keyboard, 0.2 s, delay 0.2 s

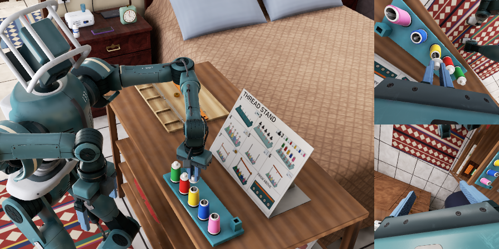R -223 851 782, 0 100 0, 43 0 90, 110. L 20 1075 1137, -1 100 2, -87 -2 49, 15. Base. Camera 1220, 0 60 80, 100 0 0

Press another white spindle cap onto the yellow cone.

L> f2 x15
